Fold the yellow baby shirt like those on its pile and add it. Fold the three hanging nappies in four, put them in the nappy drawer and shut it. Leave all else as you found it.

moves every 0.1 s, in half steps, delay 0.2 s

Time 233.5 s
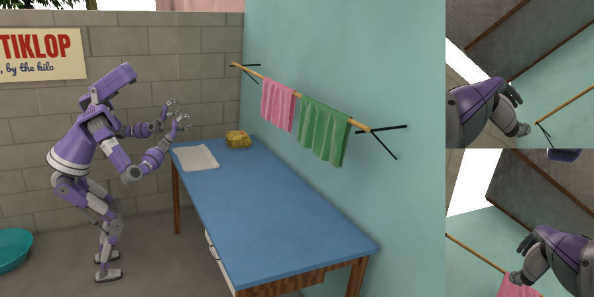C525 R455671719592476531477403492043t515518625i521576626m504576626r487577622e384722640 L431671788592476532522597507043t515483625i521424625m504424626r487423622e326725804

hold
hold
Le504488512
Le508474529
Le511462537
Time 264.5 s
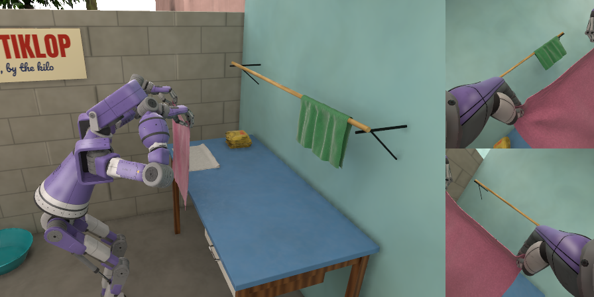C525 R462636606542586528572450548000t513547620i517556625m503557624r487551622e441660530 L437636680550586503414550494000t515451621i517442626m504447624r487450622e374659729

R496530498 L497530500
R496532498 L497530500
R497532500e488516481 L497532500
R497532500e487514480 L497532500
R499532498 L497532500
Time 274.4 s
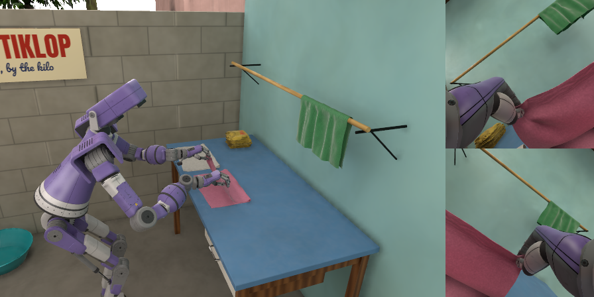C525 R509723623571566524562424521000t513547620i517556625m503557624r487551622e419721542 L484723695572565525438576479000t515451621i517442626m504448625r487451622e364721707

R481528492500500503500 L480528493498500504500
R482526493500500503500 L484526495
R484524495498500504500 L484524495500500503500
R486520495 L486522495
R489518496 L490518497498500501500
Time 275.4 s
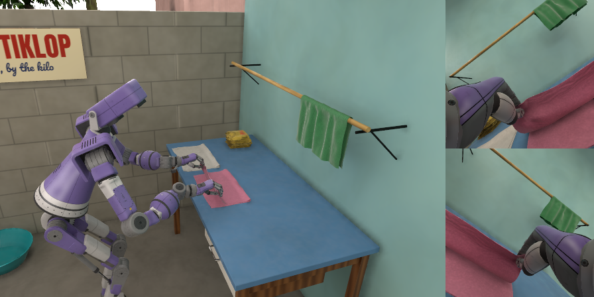C525 R500735620569569524565427522000t513547620i517556625m503557624r487551622e411726539 L475736693569569523435572478000t515451621i517442626m504448625r487451622e356725705

hold
R500502500 L497502500
R497506500e502498496 L497506500
R493512498 L494512499e496502501
R493514498 L492516496e493504498
R490520497 L490518497502498499500e490506493
R490522497 L490520497
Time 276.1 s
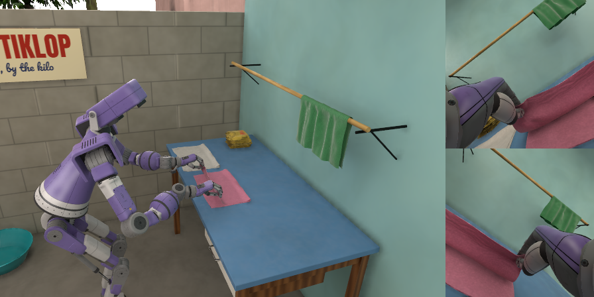C525 R499737620569569523565427522000t513547620i517556625m503557624r487551622e410726538 L474737692568569524434572478000t515451621i517442626m504448625r487451622e355726704

R490522497 L489522496
R490522497 L491522495499500498500
R492520496 L492520496
R492518496 L493518498
R495512496 L493512498
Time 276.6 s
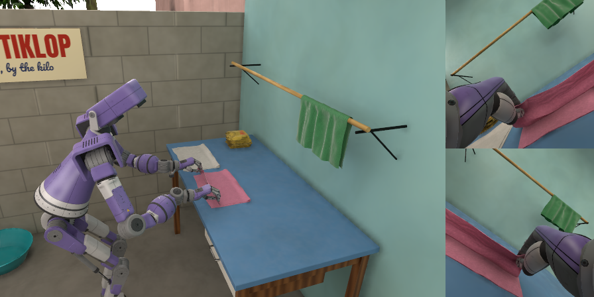C525 R497742619569569523565427522000t513547620i517556625m503557624r487551622e407728538 L472742691569568524436573477000t515451621i517442626m504448625r487451622e353728702

R496508498 L496510498
R497504500
hold
hold
hold
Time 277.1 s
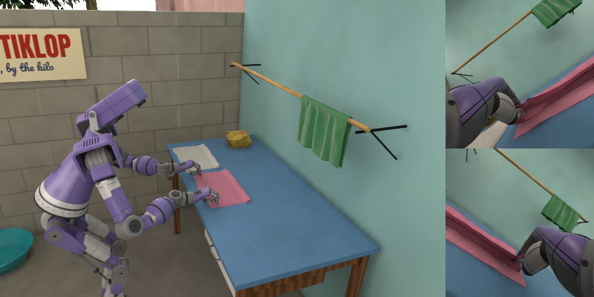C525 R496745618569569523565427522000t513547620i517556625m503557624r487551622e405729538 L471745691569568524436573477000t515451621i517442626m504448625r487451622e351729701

Rt505517492i503482493m501494498r500501500 Lt503482490i503519492m501506497r500498500
Rt503504498i503491496m501500499r500506500 Lt501496497i503510496m500498499r500492500
Rt501487503i502504499m501506500r500507499 Lt499514502i502497499m500490500r500488500
Rt499482504i499508500m500509501r500511500 Lt498519503i502493499m500488501r500485501
Rt500481504i500509500r500509500 Lt498520503m500489501r500492500
Rt500490502i500506501 Lt499510502m500495501r500496499
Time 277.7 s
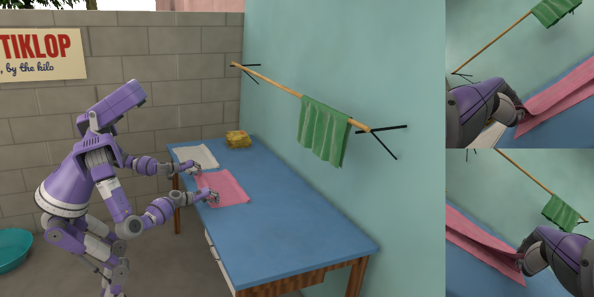C525 R496745619569569523565427522008t515537623i521560625m504562625r487559621e405729538 L471745691569568524436573477008t515462623i520440625m504439625r487439622e351729701

Rt500498500i500502500 Lm500499500r500499499
Lt500499500
Ri500499500
R501498502 L500498500
R501498502502500499500 L500496500
R500496500 L500496500
R502498499 L500496500
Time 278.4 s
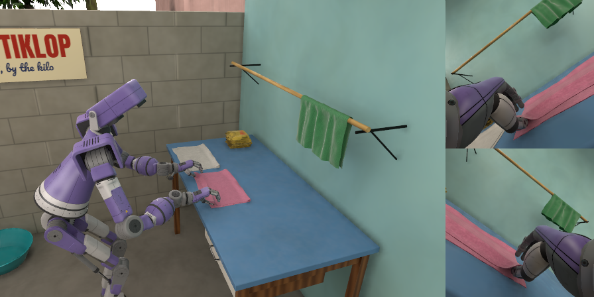C525 R496745619569569523565427522021t515529624i521565626m504565625r487565621e405729538 L471745691569568524436573477021t515471624i521435625m504435625r487435621e351729701

R502496499 L500496500502502499500
R500496500500498500500
R500496500 L500498500
R497498500 L496496498
R489498496 L489496496
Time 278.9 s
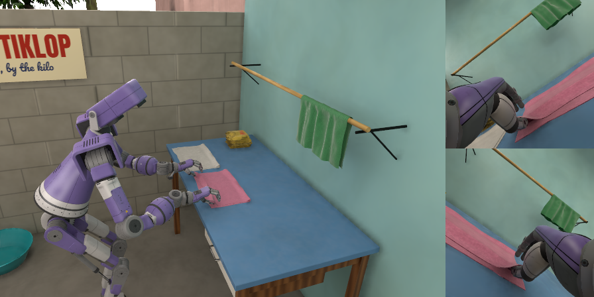C525 R496744619569568524565427522021t515529624i521565626m504565625r487565621e405729538 L471744691570568524436574478021t515471624i521435625m504435625r487435621e351729702

R475498491t500499500i500501500 L477498493t500501500
R465496487 L466498488e475498510
R459496486m500501500r500501500 L459498486r500499500
R456496486e478496474 L457496483
R461496485e478494474 L458496485i500499500m500499500
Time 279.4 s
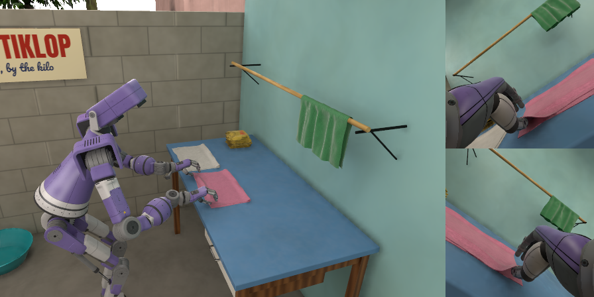C525 R490743617569568525564427522022t515528624i521565626m504565625r487565621e401729534 L465743689570568524436574478022t515472624i521435625m504435625r487435621e345728703

R465496487e481496479 L465496487
R475492491t500498500i500502500m500502500r500502500e488496484 L477492493t500502500i500498500m500498500r500499500
R484484495500500497500e495494486 L484484495
R489472496500498497500t500498500i500502500m500502500r500502500e500492487 L489470496502502499500t500502500i500498500m500498500r500497500
R490458497502498496500e505488484 L489458496502504496500r500498500
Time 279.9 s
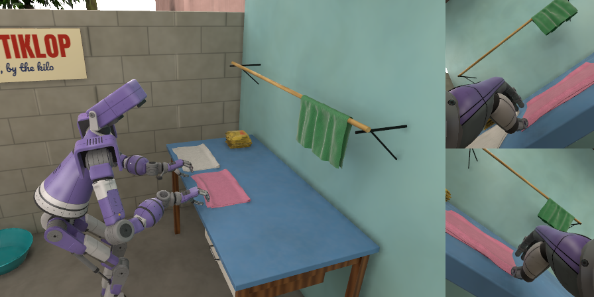C525 R481742614569568525564427522023t515528624i521566626m504566625r487567621e397728529 L456742686570568524436574478023t515472624i521434625m504434625r487434621e339728704

R492448496502496493500t500498500i500502500m500502500r500502500e509486483 L490448497501504494500t501502500i500498500m500498500r500497500
R493442498502496493500t500498500e512484483 L493444498501504494500m500498500
R495442496502496496500t500497500i500503500m500503500r500503500 L494444499502504493500t500503500i500497500m500497500r500498500
R495446496502496496500 L494444499502502493500
R496458498501498494500t500497500i500503500m500503500r500503500 L496456498502502496500t500503500i500497500m500498500r500498500
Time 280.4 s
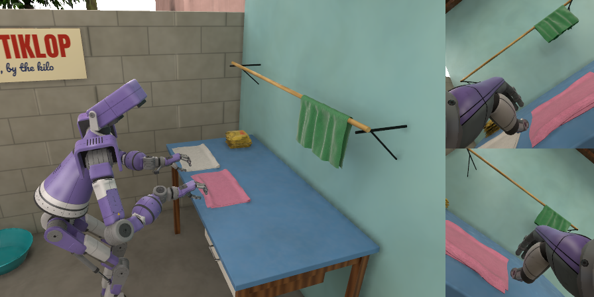C525 R479728613572564528560423523030t515524624i521569626m504569625r487570621e400723524 L453728685573564522438576481030t515476624i521431625m504430625r487430621e338724709

R497468500502498496500 L497468500502502496500r500498500
R500482500 L498482501m500499500
R500492500
hold
hold
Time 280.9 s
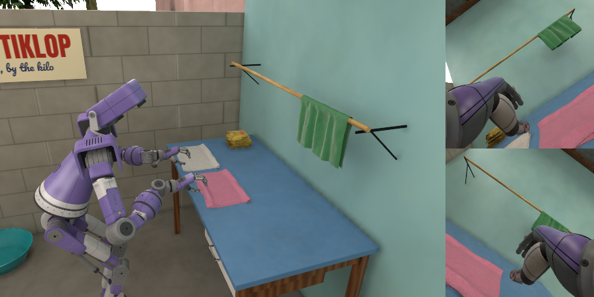C525 R478720612573562530557421523036t515521624i521573626m504573625r487573621e401721522 L452719685576561522441579483036t515479624i521427625m504428625r487427622e339722711

R500496500500500497500t500497500i500502500m500502500r500502500 L500496500500500497500t500503500i500497500m500497500r500497500
R501490502502500493500t500496500i500503500m500503500r500503500 L502490499501500494500t500504500m500496500r500496500
R501482504504502492500 L503482500502500493500
R501476504504504489500 L504474502504498489500e504500499
R504466505506504485500 L504466502505496484500e505504496
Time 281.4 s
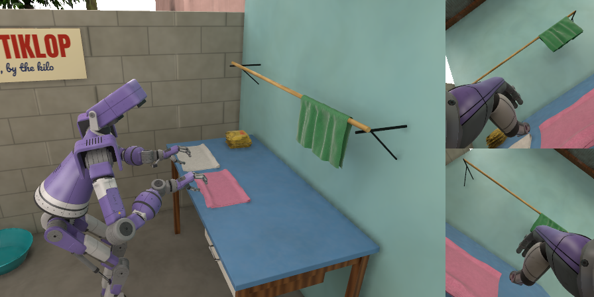C525 R478718613575559530555419522042t515518624i521575626m504575625r487576621e401722522 L453718685577559523443581484042t515482624i521425625m504424625r487424622e339722711

R504462505507504482500 L504462502504496482500
R504456505507504480500e501510514 L507458502505498481500
R505454506508502478500 L507454502507498480500
R506454508508502478500 L507454502508498478500
R505454506508504478500 L508454504507498477500
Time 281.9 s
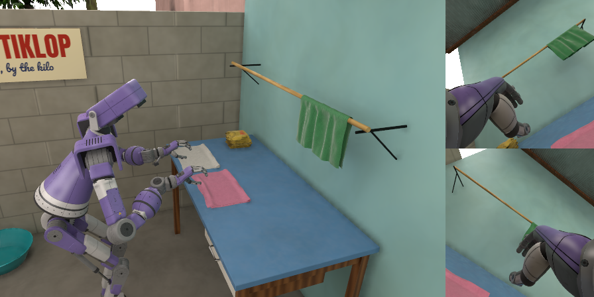C525 R479707614584545531542411516043t515518624i521576626m504576625r487576621e400725526 L454707685585546527456589486043t515482624i521424625m504424625r487423622e340724709

R505458506508502478500 L508458504506498478500
R508460507508500478500 L507458502506498478500
R509460505507500477500e508506517 L510460503508498478500e516504495
R509458505507500477500e511504517 L511460504510500477500
R509458505509500475500e512506521 L512458503509500475500
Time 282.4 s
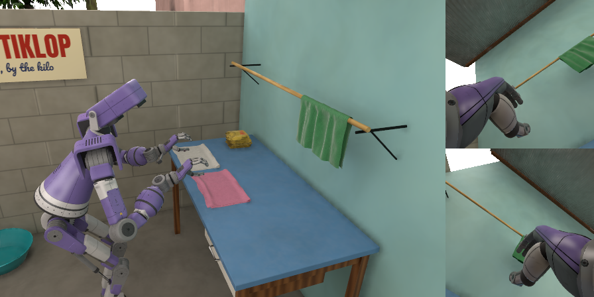C525 R481695616591525532524403508043t515518624i521576626m504576625r487576621e400728532 L457694686592526531476597491043t515482624i521424625m504424625r487423622e343726706

R512456506510500474500e514506525 L512456503509500473500
R513454507511500471500e520502525 L514454502510500470500
R513456507511500471500e526496523 L515456503511500471500
R513458507511500471500 L517458502509500473500
R513460507509500473500 L514460502508500474500
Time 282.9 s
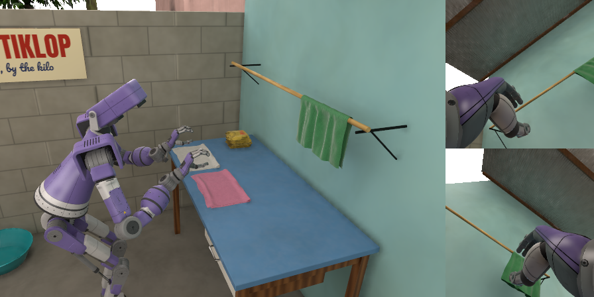C525 R484682617595499533499400500043t515517624i521576626m504576625r487576621e404729538 L460682687595499533501600500043t515482624i521424625m504424625r487423622e349727704

R510466507507500477500 L513466500507502477500
R509470505505500481500 L511470501508502481500
R508478504505500486500 L508480501506500485500
R505488504504500492500 L504488502503500490500
R501494502 L503492500
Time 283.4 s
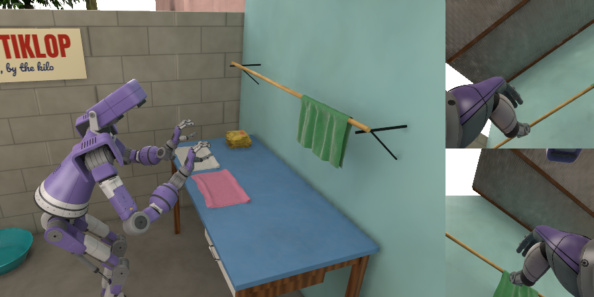C525 R487671619592477531478403493043t515517624i521576626m504576625r487576621e412727542 L464671688592477531522597508043t515482624i521424625m504424625r487423622e358725705

hold
L500500500
hold
hold
Le503484518
Le510468535
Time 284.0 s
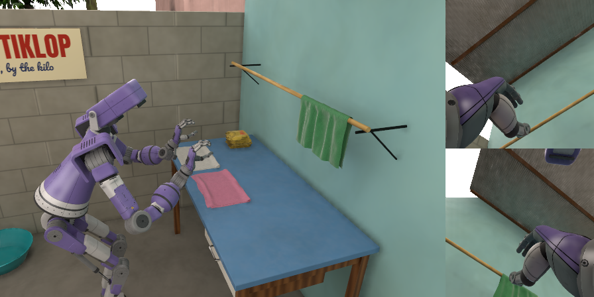C525 R488670619591474531475403491043t515517624i521576626m504576625r487576621e414726543 L464670688592474531525597508043t515482624i521424625m504424625r487423622e359724705

Le511460540
Le512458539
Le512462531
hold
hold
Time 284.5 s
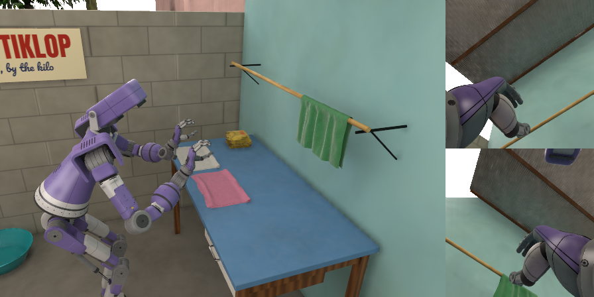C525 R488670619591474531475403491043t515517624i521576626m504576625r487576621e414726543 L464670688592474531525597508043t515482624i521424625m504424625r487423622e362717712

hold
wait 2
Re519480483
Re535462470
Re538456471
Re536454475
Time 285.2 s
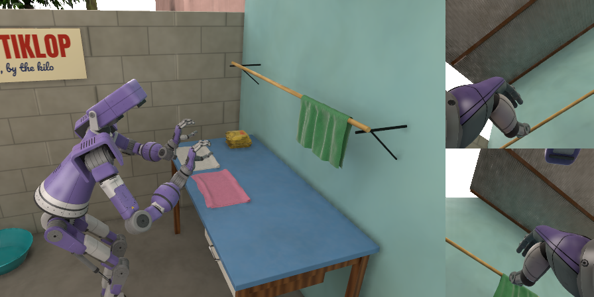C525 R488670619591474531475403491043t515517624i521576626m504576625r487576621e417722540 L464670688592474531524597508043t515482624i521424625m504424625r487423622e362714714

Re534456479
hold
hold
hold
hold
